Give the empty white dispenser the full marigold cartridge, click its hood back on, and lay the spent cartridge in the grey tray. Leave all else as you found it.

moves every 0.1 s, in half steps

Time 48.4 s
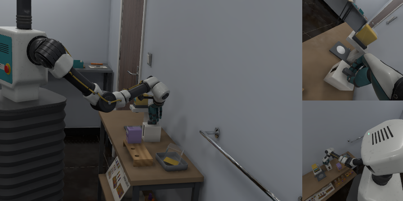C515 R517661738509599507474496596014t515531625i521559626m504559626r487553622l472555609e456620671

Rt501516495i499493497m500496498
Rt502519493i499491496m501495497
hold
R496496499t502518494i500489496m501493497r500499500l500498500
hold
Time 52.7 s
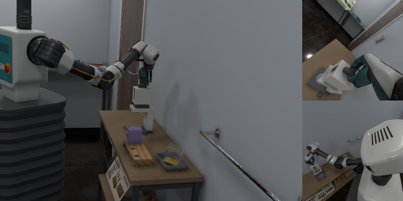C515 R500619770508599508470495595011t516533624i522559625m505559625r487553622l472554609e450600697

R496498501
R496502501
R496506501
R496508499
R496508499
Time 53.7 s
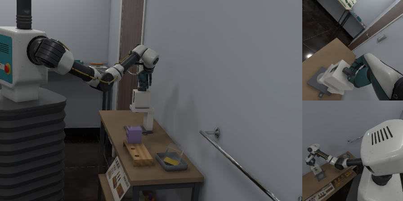C515 R500624771508599508470495595011t516533624i522559625m505559625r487553622l472554609e449601696

R498508500
R496508499
R496496499
hold
hold
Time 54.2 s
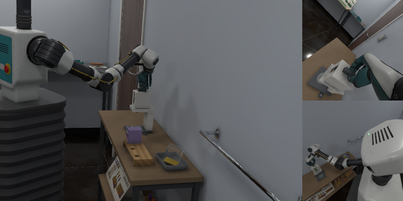C515 R500625771508599508470495595011t516533624i522559625m505559625r487553622l472554609e449602696

hold
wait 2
R496498499
R496504499
R496510499
R496518499
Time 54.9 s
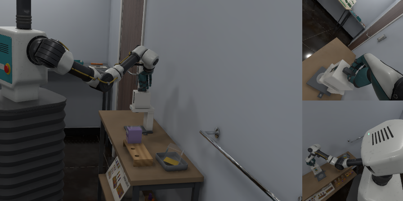C515 R500625771509599509470494595011t516533624i522559625m505559625r487553622l472554609e449602696

R496524499
hold
hold
R496510499t503517494m500492497
R496500499
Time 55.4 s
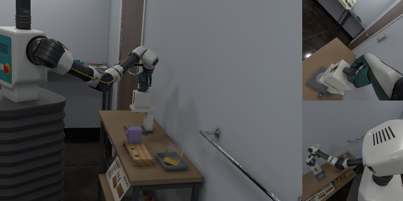C515 R500626771509599509470494595011t516533624i522559625m504559625r487553622l472554609e449602696

R496496499
R496492499
hold
R496492497
hold
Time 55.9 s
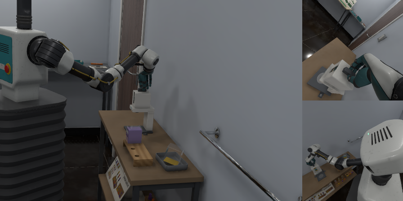C515 R500625771508599508470495595011t516533624i522559625m504559626r487553622l472554609e449602696

R496492499500502500500
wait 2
Rt501509498i499494499m500496499
Rt500501500i500501500m500499500
Rt500498500i500502500m500502500r500502500l500502500
Rt500496499i500504499m500504499r500505500l500505500
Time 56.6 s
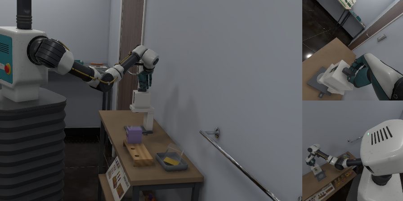C515 R500625771508599508471495595014t516532624i522561626m504560626r487553622l472555609e449602696

Rt500492499i500508499m500508499r500512500l500513500
Rt500493500i500507500m500508500r500516500l500515500
R496500499t499496501r500512500
Ri499502501m500502500
Rr500501500
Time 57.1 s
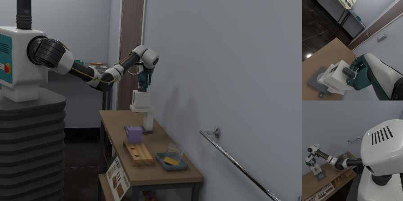C515 R500625771508599508471495595030t515524625i521569626m504569626r487570622l472571609e449602696

hold
hold
R496478499t500490500i500510500m500511500r500511500l501510500
R496456497t500478500i500522500m500519501r500521500l499522498
R495434491t500472500i500526500m500526500r500520501l499525496
R493428477i500519499r500517500l500517496
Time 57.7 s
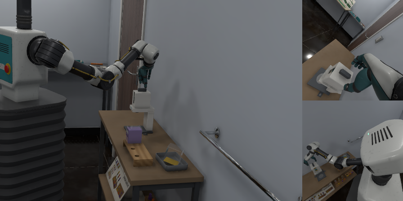C515 R500616770508599508471495595077t515500625i521593626m504592626r487590623l471595607e450600697

R489438448t500490499m500511499r500511499
R487458421l501502499
R485478409
R484484415
R487488434
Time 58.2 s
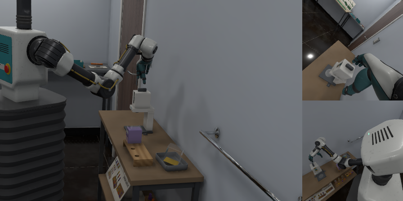C515 R497608750509599509471494595088t515495624i521598625m504598625r487599622l472599605e452608689

R490492456
R493496479
hold
R496496499
hold
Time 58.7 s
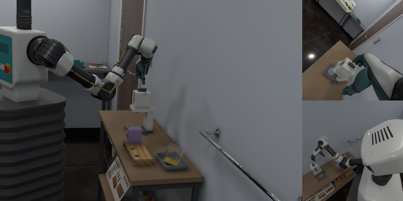C515 R497607746508599508471495595088t515495624i521598625m504598625r487599622l472599605e453610685

hold
hold
hold
hold
hold
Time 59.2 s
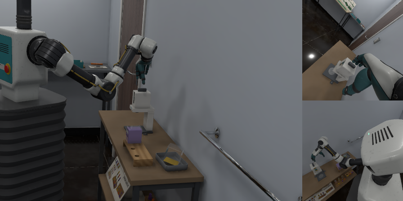C515 R497607746508599508471495595088t515495624i521598625m504598625r487599622l472599605e453610685

hold
hold
hold
hold
hold
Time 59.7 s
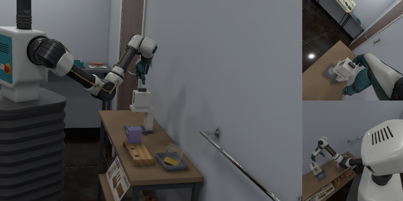C515 R497607746508599508471495595088t515495624i521598625m504598625r487599622l472599605e453610685

done
